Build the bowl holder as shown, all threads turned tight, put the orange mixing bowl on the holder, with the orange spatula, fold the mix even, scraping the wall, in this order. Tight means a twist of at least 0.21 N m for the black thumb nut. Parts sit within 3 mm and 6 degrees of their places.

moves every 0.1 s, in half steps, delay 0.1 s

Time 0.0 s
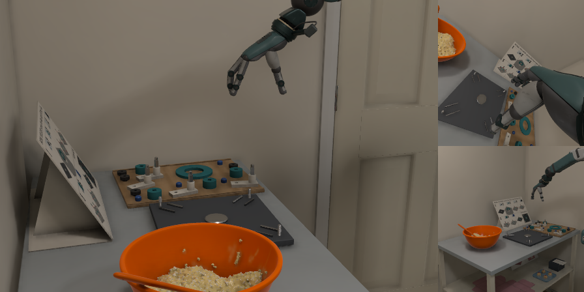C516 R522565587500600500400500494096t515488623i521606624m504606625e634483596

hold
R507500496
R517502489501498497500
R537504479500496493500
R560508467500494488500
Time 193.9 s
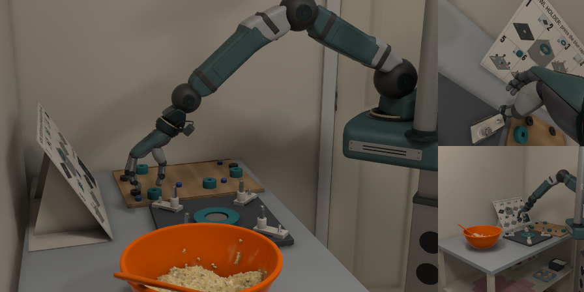C516 R453627601504600499402504483036t515521624i524573625m506572625e549522625

R459500601517492501500t500499500i500501500m500501500
R461502600517492501500m500501500
R467512587513494501500
R476532564510496501500
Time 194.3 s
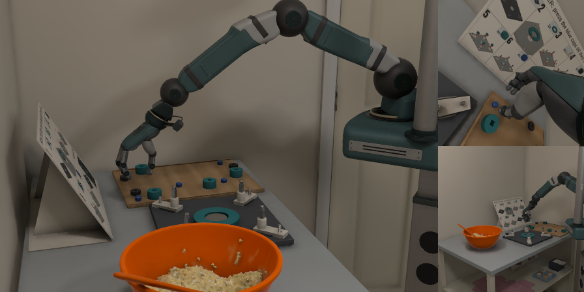C516 R444627622504599511403506478038t515520624i524573625m506574625e545527633

R485540540
R493538519
R498526508
hold
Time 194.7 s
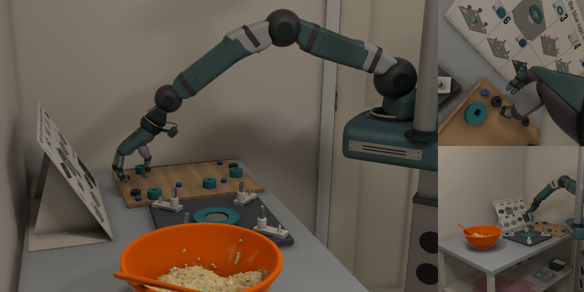C516 R441634631503599515403507476039t515520624i524574625m506574625e542533637

hold
hold
hold
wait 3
R500510500
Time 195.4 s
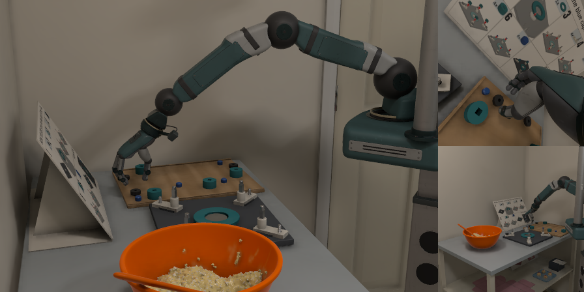C516 R441635632503599515403507477039t515520624i524574625m506574625e541534637

R500522500
R500532500
R501536502
R501530502
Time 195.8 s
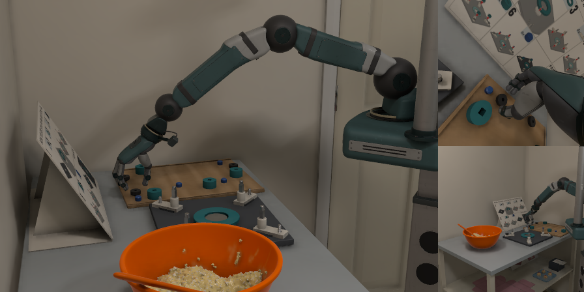C516 R441640632503599515403507477039t515520624i524574625m506574625e540537637

R500520500
R500510500
hold
hold
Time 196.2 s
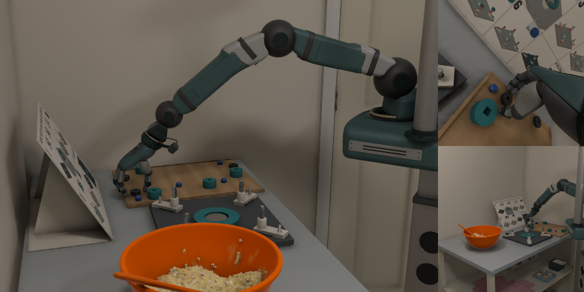C516 R441644632503599515403507477039t515520624i524574625m506574625e539540637

Rt500505500i500495500m500495500
R500500500
Ri500495500m500495500
Rt500504500i500495500m500495500
Ri500495500m500495500
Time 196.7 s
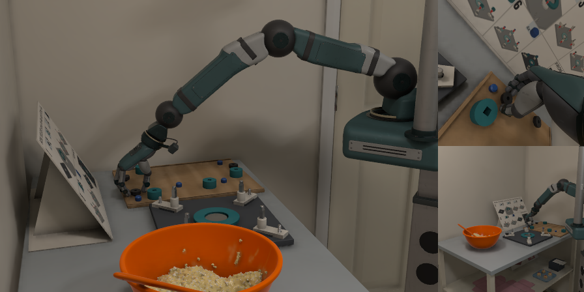C516 R441644632503599515403507477029t515525624i524569625m506569625e539540637

Rt500503500i500495500m500495500
Rt500499500i499500500m500497500
Rt501504499i499499499m500499499
Rt501508498i499497499m500497498
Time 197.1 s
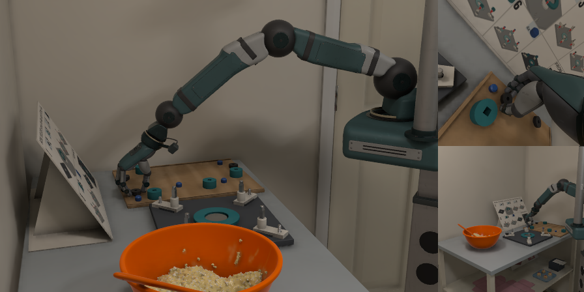C516 R441644632503599515403507477026t515525624i524566626m506565626e539540637

Rt501509498
hold
Ri500496499
hold
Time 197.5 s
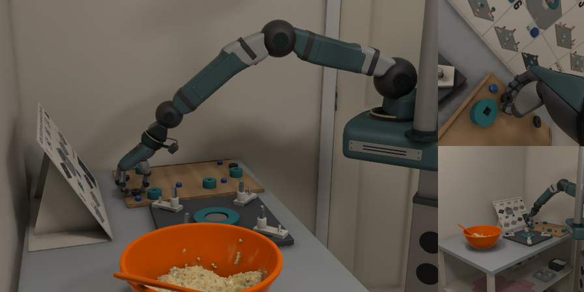C516 R441644632503599515403507477024t515527624i524565625m506566625e539540637

hold
R500488500
R502474499
R506456494
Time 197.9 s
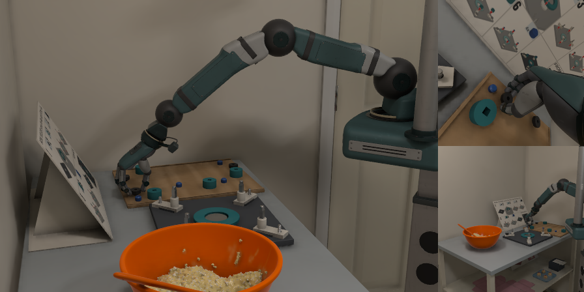C516 R441643632503599515403507477024t515527624i524565625m506566625e539539637

R514448484500498500500
R529460463500494500500
R546478441500490500500
R558492426499488498500
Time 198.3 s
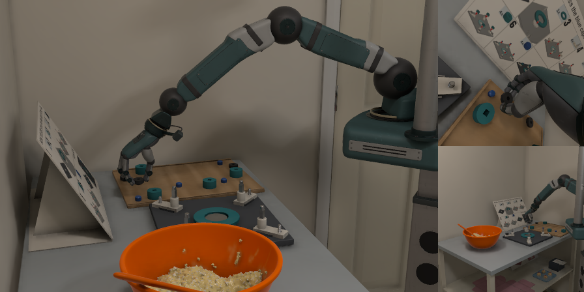C516 R445634627502599515404506474024t515527624i524565625m506566625e543531635

R560498422499486498500
R554500428500486500500
R544500439500488500500
R532500457499492498500
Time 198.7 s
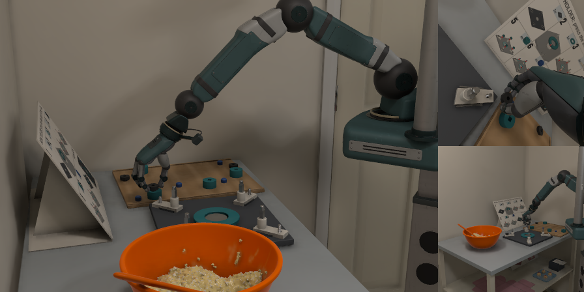C516 R456634612500599515407506465024t515527624i524565625m506566625e548523629

R521500473
R510500486499498498500
hold
hold
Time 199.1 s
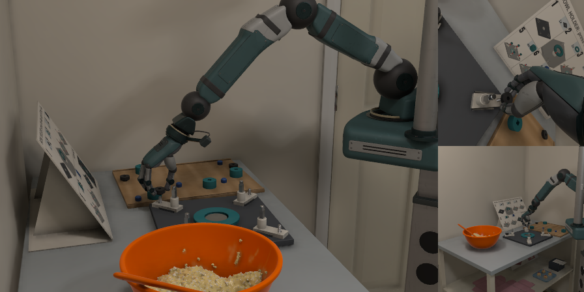C516 R460634607501599515408507462024t515527624i524565625m506566625e550521626

hold
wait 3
R500506500
R500512500
R500518500
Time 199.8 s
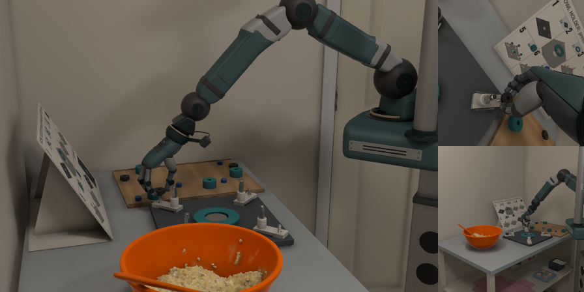C516 R460634607501599515408507462024t515527624i524565625m506566625e550521626

R500518500
R500518500
R500516500
hold
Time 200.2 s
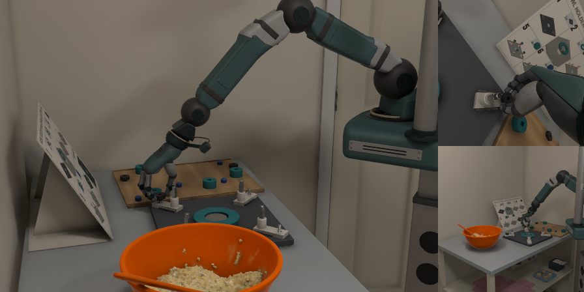C516 R460638607501599515408507462024t515527624i524565625m506565625e548523626

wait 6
Rt501516496i499494498m500494498
Rt502527491i498488496m500489496
Rt503533487i497485495m499486494
hold
Rt501517495i499493498m500493498
Rt500499500i501500500m501500500
Rt500497500i501502500m501502500
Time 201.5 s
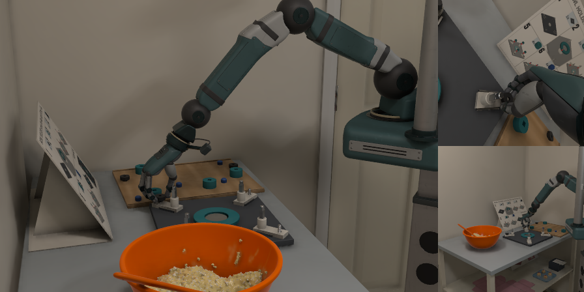C516 R460639607501599515408507462022t515527624i523564625m506564625e548524626

Rt500496500i500504500m500504500
hold
hold
Ri500502500m500502500
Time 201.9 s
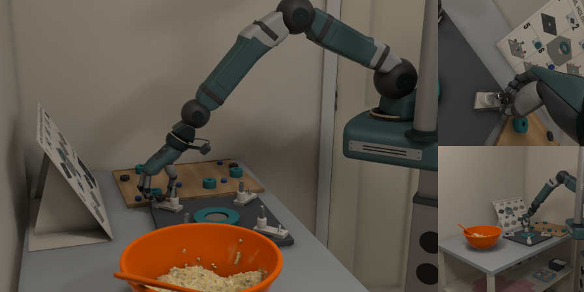C516 R460639607501599515408507462030t515523624i524567625m506568625e548524626

Ri500502500m500502500
Ri500503500m500502500
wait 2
Rm500501500
hold
R500500500498504501500t500497500i500503500m500503500
R497500502492512503500
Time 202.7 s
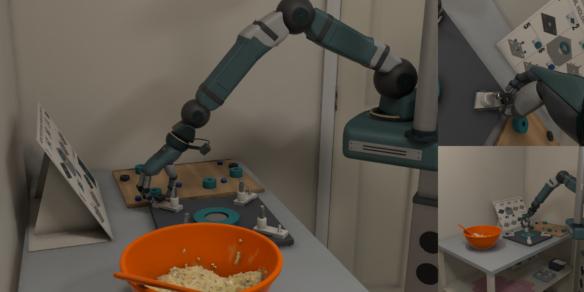C516 R460639607501599515408507462033t515522624i524571625m506571625e548524626

R495500503488518503500t500495500i500505500m500505500
R492500503485520502500
R494500501485520502500t500494500i500506500m500506500
R494500501485520502500
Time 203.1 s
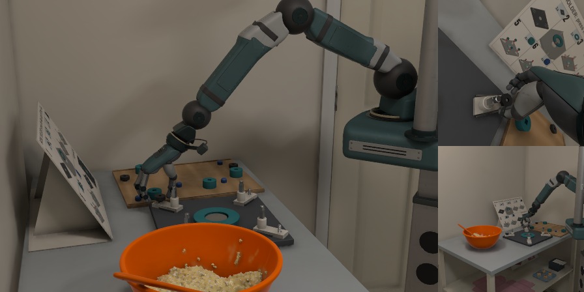C516 R459639607501600506404502474043t515518624i524576625m507576625e548524626

R488502496489514502500
R480502484
R476502477498498501500
R476500477t501503500
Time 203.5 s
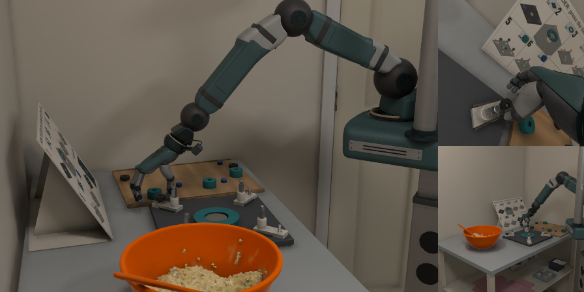C516 R456639605500600500402500481055t514509624i524580625m507580625e547525626

R476500484t502508500
R472500494t501511500
R473500503t498513500
R476500510500502500500t495513500
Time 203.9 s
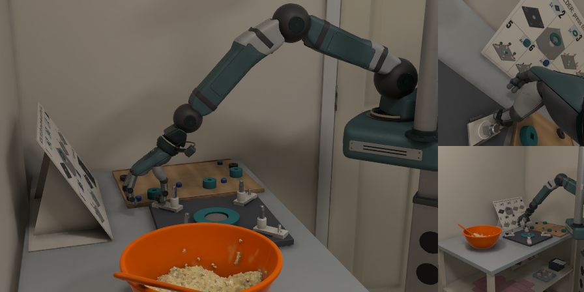C516 R452639602500600500402500481056t521509624i524580625m507580625e545529625

R481500519500502500500t493510500i500500501
R487500525501502502500t490507500
R497500525501502502500t490501499
R508500524500502500500t493497500
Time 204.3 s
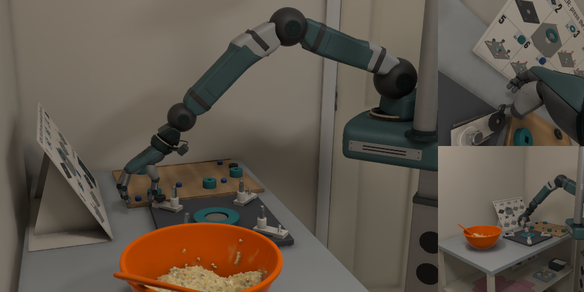C516 R448639606500600500401500483042t515523624i524580626m507580625e544531626

R514500519500502500500t496495500
R518500514500502500500t499494500
R521500508t501493500
R526500500t503491501
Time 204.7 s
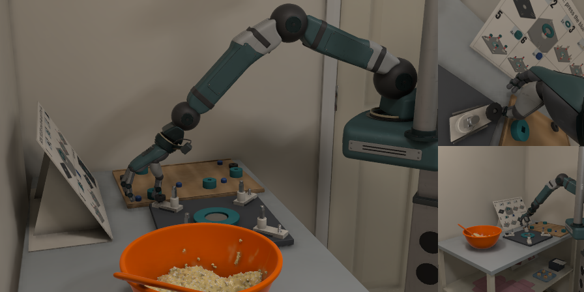C516 R451639609500600500401500485043t509521623i524580626m507580625e544529628

R525500491500498500500t505491501
R520500483500496500500t507492501
R511500476500496500500t509494501
R503500475500496500500t510498501
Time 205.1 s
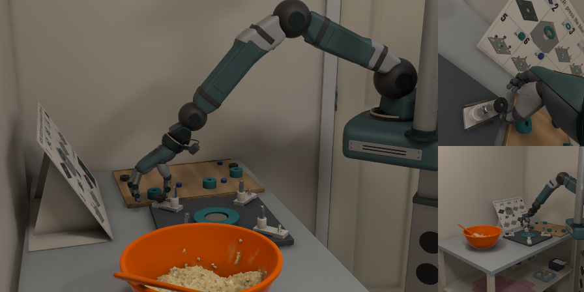C516 R455639607500600500401500483054t509510624i524580626m507580625e546526627

R494500475500496500500t510502501
R486500478t508506500
R480498484500498500500t505509500
R476498492t502510499
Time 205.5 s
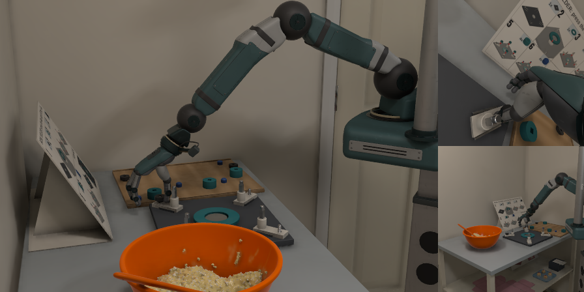C516 R454639602500600500402500480057t520508625i524580626m507580625e546527625

R477498500500500500500t499509499
R478500509500502500500t496508499
R482500516500504500500t495505500
R488500522500504500500t493503500
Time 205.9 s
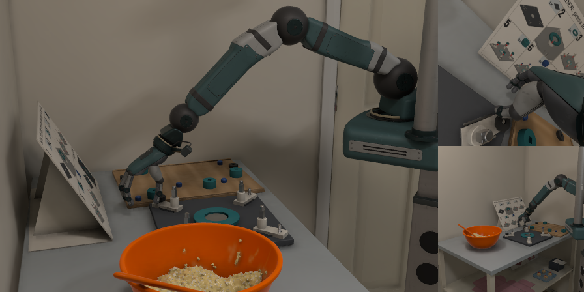C516 R449639603500600500402500481048t523517624i524580626m507580625e544530625

R497500525500504500500t491500501
R506502525t490497501
R514502522500502500500t491494501
R520502516t493491500
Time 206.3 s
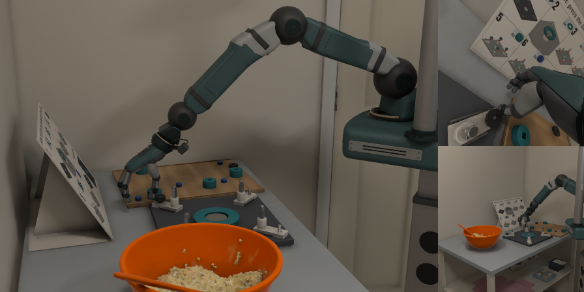C516 R449639608500600500401500484042t515523624i524580626m507580625e544531627

R524502508t497490500
R526502500t500489500
R525502491500498500500t503490501
R521502485500496500500t505492501
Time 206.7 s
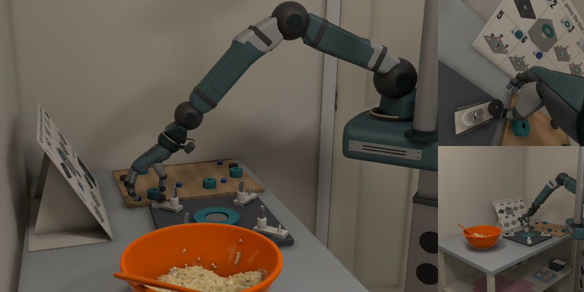C516 R453639609500600500401500484049t508516624i524580626m507580625e545528628

R513500480500496500500t507494501
R506500475500496500500t508498500
R499500475t509502500
R490500476500498500500t508506500
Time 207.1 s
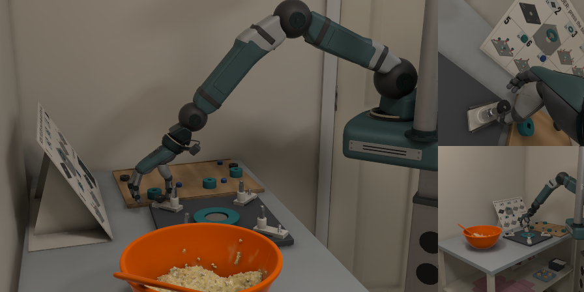C516 R455639605500600500402500481060t511505624i524580626m507580625e546526626

R482500483500498500500t507509500
R478498490t504511500
R474498500t501512500
R475500506500502500500t498512500
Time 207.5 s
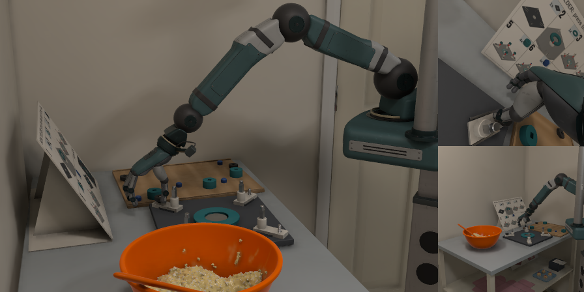C516 R452639602500600500402500480056t521508624i524580626m507580625e545529625

R479500515t495510500
R486500523500504500500t493506500
R494500525t491502500
R505502523500504500500t491498500
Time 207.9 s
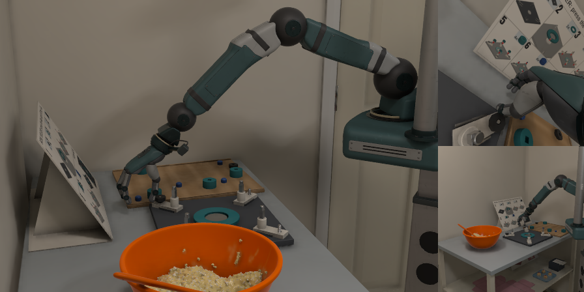C516 R448639605500600500401500483043t520522624i524580626m507580625e544531626

R513502520t493496500
R518502517t495493500
R524500511t497491501
R525500503t499489501
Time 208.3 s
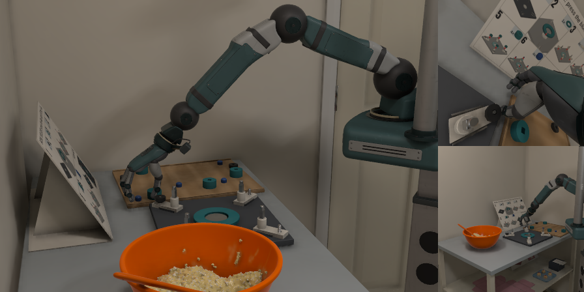C516 R451639609500600500401500484043t510521623i524580626m507580625e545529628

R525502494t502489501
R521502485500498500500t504490500
R515500483t507493500
R508500490500498500500t509497501
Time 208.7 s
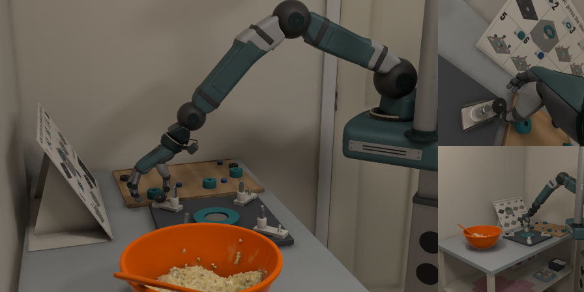C516 R455639608500600500401500483054t508511624i524580626m507580625e546527627

Rt509501501
Rt507503501
Rt506505500
Rt504507500
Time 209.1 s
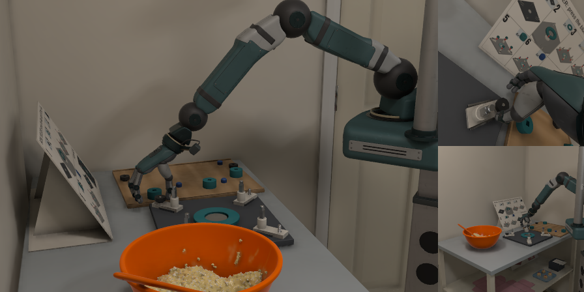C516 R455639607500600500402500483058t516507625i524580626m507580625e546526627

Rt503508500
Rt502509500
Rt501510500
R498498497t501511499
R496498486498498501500t501512499
R495498477t501513499
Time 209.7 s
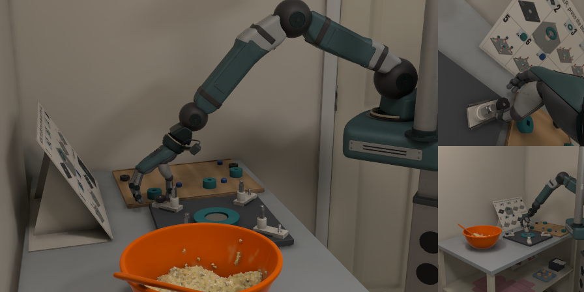C516 R456639607500600500402500483056t516509625i524580626m507580625e546526627

R489498474500496500500
R480498479t502515499
R474498488t500515499
R473498495t497514499
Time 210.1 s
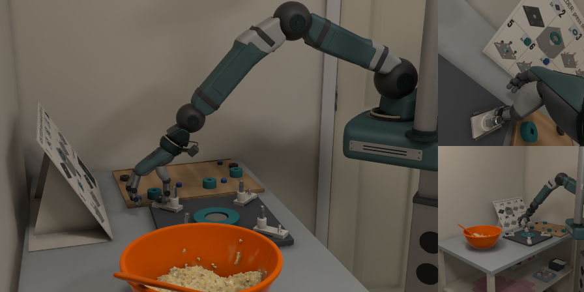C516 R454639602501600500402501481050t520514624i524580626m507580625e546528625

R474498504t495509499
R480500513501502502500t494503499
R486500518t497494500
R492500521498504501500t499490501
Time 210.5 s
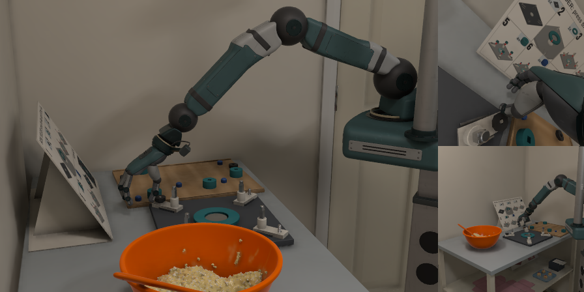C516 R449639604500600500402500481040t516525623i524580626m507580625e544531625

R498498523498504501500t500491501
R508500524500504500500t499491501
R517502520t498490501
R523502514t498488501
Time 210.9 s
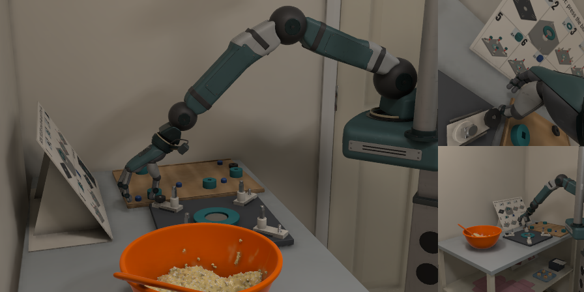C516 R449639608500600500401500484043t516522624i524580626m507580625e544530627

R528502506t499486501
R528502496t502486501
R526502489500498500500t504488500
R519500481500496500500t506493500
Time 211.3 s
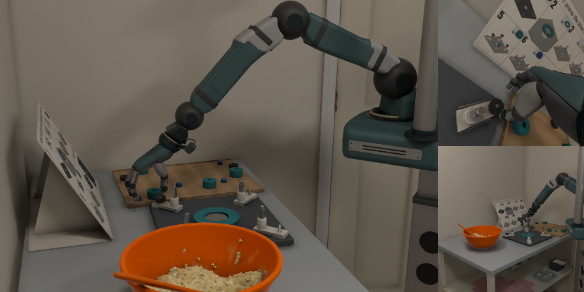C516 R453639609500600500401500484054t510511624i524580626m507580625e545527628

R510500478t507498500
R501500476500496500500t505502500
R494500475t504505500
R487500480500498500500t502507500
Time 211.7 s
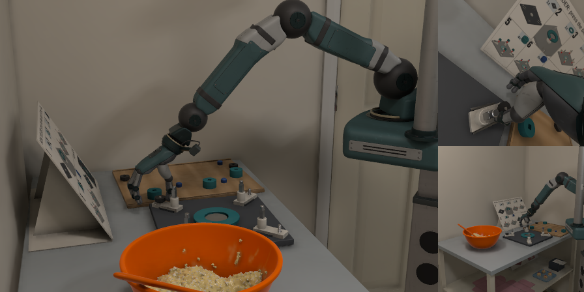C516 R455639604500600500402500481060t516505624i524580626m507580625e546526626

R480500487t501508501
R478500495t499509500
R476498503t497510500
R477498512500502500500t495510500
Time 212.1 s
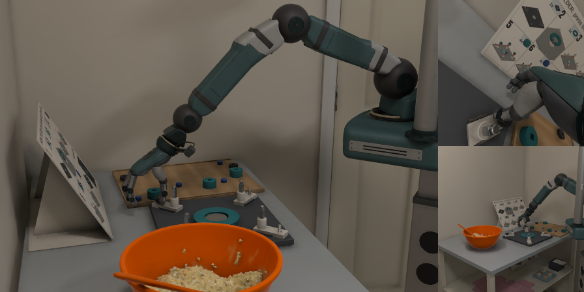C516 R452639602500600500402500480056t521509625i524580626m507580625e545529625

R481500519500504500500t493509500
R490500525t491507500
R499500529500502500500t489502499
R508502524500502500500t492498499
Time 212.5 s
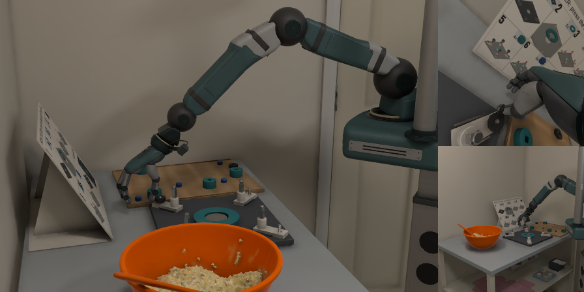C516 R448639606500600500401500483043t518521624i524580626m507580625e544531626

R515502517500502500500t493495500
R520500513t497495500
R524500508t499493501
R521498503t502493501
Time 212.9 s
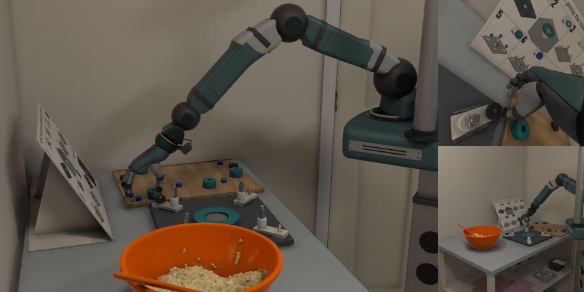C516 R452639609500600500401500485045t510520624i524580626m507580625e545528628

R513500499t503492501
Rt505493501
R502500499t506494500
Rt507496500
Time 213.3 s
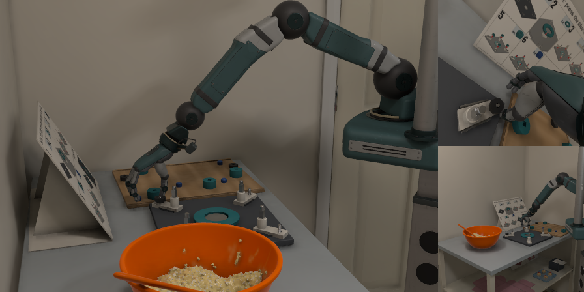C516 R453639609500600500401500484051t509514624i524580626m507580625e545527628

Rt508498500
Rt508499500
Rt508501500
Rt508502500
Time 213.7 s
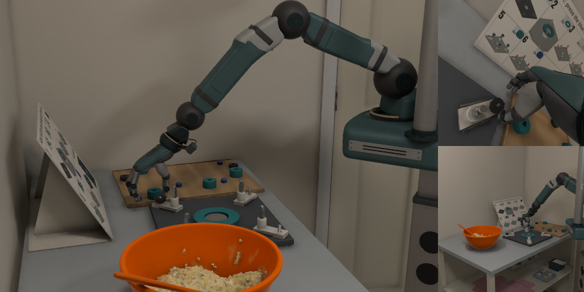C516 R453639609500600500401500484055t512510624i524580626m507580625e546527628

Rt508504501
Rt508505501
Rt509506501
R499500498t509506500
R505500497t509507500
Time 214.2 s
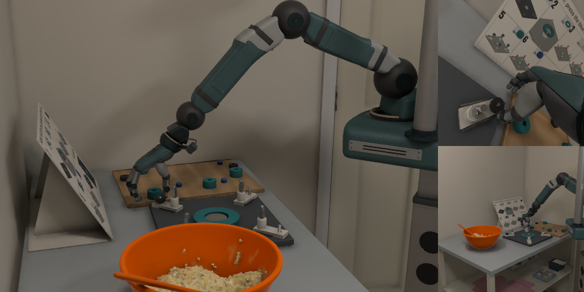C516 R454639609500600500401500484055t513510625i524580626m507580625e546527628

R510500494t509508500
R510500489498498501500t509508500
R506500487t509508499
R502500485500498500500t508509499
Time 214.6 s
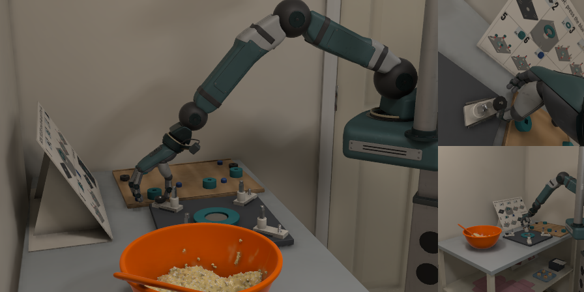C516 R456639608500600500401500483054t515511625i524580626m507580625e546526627

R499498484500498500500
R497498483t502509499
R495498484498498501500t500508499
R490498485t498507500
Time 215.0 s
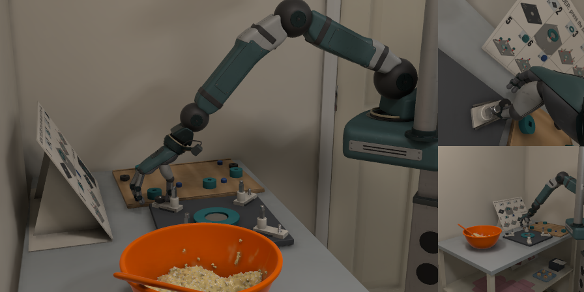C516 R457640605500600500402500482051t522514624i524580626m507580625e547526626

R489498486500498500500t496506500
R488500489500498500500t495505500
R487500491t494503500
R484498493t494501500
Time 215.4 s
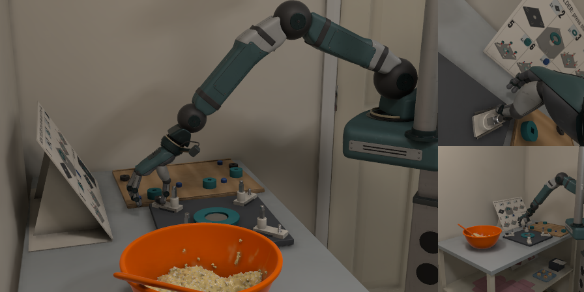C516 R455640602500600500402500480046t520518624i524580626m507580625e546527625

R483498496t494501500
R483500499t494501500
R485500502t494500499
R485500507t493500499
